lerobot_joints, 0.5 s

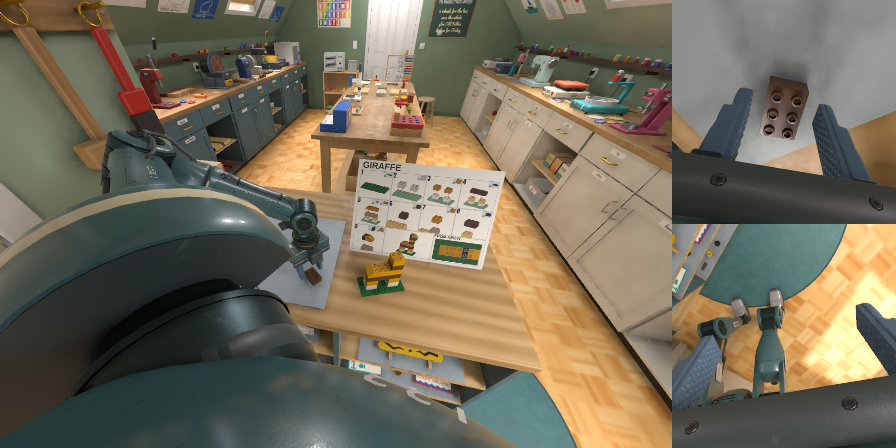R joints -24 133 30 118 -55 72 -137, 379 -263 316, 0 0 -100, 0 -100 0, 110. L joints 72 92 -108 119 72 -59 -61, 283 425 40, 1 0 -100, 100 -3 1, 50. Torso joints 460. Base. Head 50 41. Camera 83 65 575, 48 58 -66, 77 -64 0
{"right_j1.pos": -24.4, "right_j2.pos": 133.4, "right_j3.pos": 30.1, "right_j4.pos": 118.0, "right_j5.pos": -55.3, "right_j6.pos": 71.5, "right_j7.pos": -137.1, "right_grip.pos": 100, "left_j1.pos": 72.3, "left_j2.pos": 92.3, "left_j3.pos": -107.5, "left_j4.pos": 118.6, "left_j5.pos": 71.7, "left_j6.pos": -59.0, "left_j7.pos": -60.6, "left_grip.pos": 46, "t1.pos": 459.7, "forward.pos": 0.0, "left.pos": 0.0, "turn_left.pos": 0.0, "pan.pos": 50.5, "tilt.pos": 41.3}

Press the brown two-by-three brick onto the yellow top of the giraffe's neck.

{"right_j1.pos": -24.4, "right_j2.pos": 133.4, "right_j3.pos": 30.1, "right_j4.pos": 118.0, "right_j5.pos": -55.3, "right_j6.pos": 71.5, "right_j7.pos": -137.1, "right_grip.pos": 100, "left_j1.pos": 70.8, "left_j2.pos": 90.7, "left_j3.pos": -108.6, "left_j4.pos": 116.9, "left_j5.pos": 70.4, "left_j6.pos": -56.5, "left_j7.pos": -59.7, "left_grip.pos": 46, "t1.pos": 459.7, "forward.pos": 0.1, "left.pos": 0.0, "turn_left.pos": 0.0, "pan.pos": 50.3, "tilt.pos": 41.3}
